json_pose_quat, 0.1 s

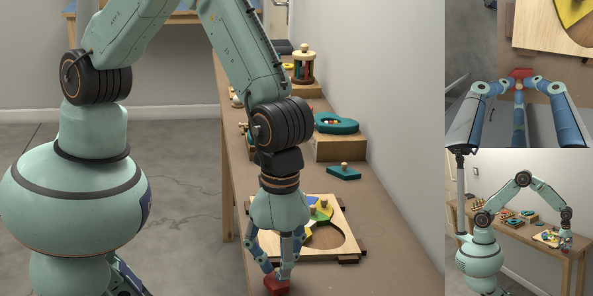R 303 -430 34, 1 0 -100, 92 -39 1, 17, tips 0 -17 146, 15 9 145, -14 8 146. Base. Camera 163 -1259 613, 6 92 -40, 100 -7 -1
{"arm": {"position": [0.303, -0.430, 0.034], "rotation": [0.005, 0.833, 0.553, 0.003], "gripper": 0.017, "thumb": [0.000, -0.017, 0.146], "index": [0.015, 0.009, 0.145], "middle": [-0.014, 0.008, 0.146]}, "base": [0.000, 0.000, 0.000]}

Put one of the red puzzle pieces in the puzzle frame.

{"arm": {"position": [0.303, -0.430, 0.030], "gripper": 0.013, "thumb": [0.000, -0.014, 0.146], "index": [0.013, 0.007, 0.146], "middle": [-0.012, 0.007, 0.146]}}
